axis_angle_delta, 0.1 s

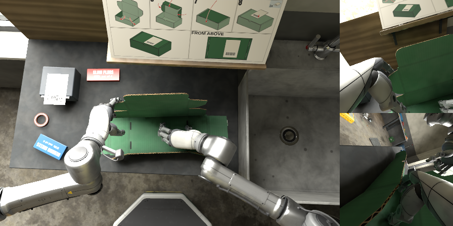R 536 -53 18, 54 14 -83, -10 99 11, 69, tips 12 8 134, 25 94 135, 6 93 135, -11 94 131. L 559 128 171, 25 -33 -91, -97 -17 -20, 59, tips 10 2 134, 16 -100 136, 6 -47 80, -11 -44 71. Base. Camera 381 -25 1079, 20 0 -98, 1 -100 1

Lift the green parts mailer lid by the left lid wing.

right position: 0.0 -0.2 -0.9; rotation: -0.98 0.21 0.06 1.4; gripper: 8.0; thumb: -0.1 -0.8 -0.2; index: 0.4 0.5 0.0; middle: 0.0 0.0 0.0; ring: 0.0 0.0 0.0
left position: -3.4 -0.4 0.0; rotation: -0.95 0.11 -0.31 4.8; gripper: 5.8; thumb: 0.0 0.0 0.0; index: 0.1 0.3 0.1; middle: 0.0 0.0 0.1; ring: 0.0 0.0 0.0
base: 0.0 0.0 0.0
